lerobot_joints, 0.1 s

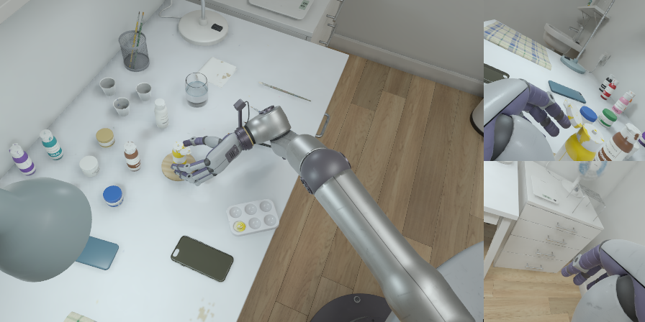R joints 35 7 88 10 45 -47, 399 -565 277, 0 0 -100, 100 0 0, 106, tips 16 -12 136, 28 115 137, 6 116 138, -18 116 134. L joints -3 79 64 -94 91 -145, 702 368 62, 65 66 -39, 70 -71 -3, 67, tips 17 -9 137, 26 -93 138, 6 -93 138, -16 -93 133. Camera 145 614 946, 44 -35 -83, -54 -84 7
{"right_j1.pos": 35.3, "right_j2.pos": 6.8, "right_j3.pos": 88.2, "right_j4.pos": 10.2, "right_j5.pos": 44.5, "right_j6.pos": -46.7, "right_grip.pos": 100, "right_thumb_x.pos": 16.4, "right_thumb_y.pos": -12.1, "right_thumb_z.pos": 135.7, "right_index_x.pos": 28.4, "right_index_y.pos": 114.7, "right_index_z.pos": 137.3, "right_middle_x.pos": 5.5, "right_middle_y.pos": 115.8, "right_middle_z.pos": 137.9, "right_ring_x.pos": -17.6, "right_ring_y.pos": 115.8, "right_ring_z.pos": 133.9, "left_j1.pos": -2.6, "left_j2.pos": 79.4, "left_j3.pos": 63.6, "left_j4.pos": -94.0, "left_j5.pos": 90.9, "left_j6.pos": -144.5, "left_grip.pos": 64, "left_thumb_x.pos": 16.7, "left_thumb_y.pos": -9.1, "left_thumb_z.pos": 136.8, "left_index_x.pos": 26.3, "left_index_y.pos": -92.7, "left_index_z.pos": 137.7, "left_middle_x.pos": 5.5, "left_middle_y.pos": -93.3, "left_middle_z.pos": 137.9, "left_ring_x.pos": -15.6, "left_ring_y.pos": -93.1, "left_ring_z.pos": 133.4}

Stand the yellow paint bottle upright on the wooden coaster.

{"right_j1.pos": 35.3, "right_j2.pos": 6.8, "right_j3.pos": 88.2, "right_j4.pos": 10.2, "right_j5.pos": 44.5, "right_j6.pos": -46.7, "right_grip.pos": 100, "right_thumb_x.pos": 16.4, "right_thumb_y.pos": -12.1, "right_thumb_z.pos": 135.7, "right_index_x.pos": 28.4, "right_index_y.pos": 114.7, "right_index_z.pos": 137.3, "right_middle_x.pos": 5.5, "right_middle_y.pos": 115.7, "right_middle_z.pos": 137.9, "right_ring_x.pos": -17.6, "right_ring_y.pos": 115.8, "right_ring_z.pos": 133.9, "left_j1.pos": -2.7, "left_j2.pos": 79.2, "left_j3.pos": 64.0, "left_j4.pos": -93.9, "left_j5.pos": 90.9, "left_j6.pos": -144.2, "left_grip.pos": 64, "left_thumb_x.pos": 16.8, "left_thumb_y.pos": -9.2, "left_thumb_z.pos": 136.9, "left_index_x.pos": 26.8, "left_index_y.pos": -92.9, "left_index_z.pos": 137.7, "left_middle_x.pos": 5.5, "left_middle_y.pos": -92.9, "left_middle_z.pos": 137.6, "left_ring_x.pos": -15.4, "left_ring_y.pos": -93.4, "left_ring_z.pos": 133.4}
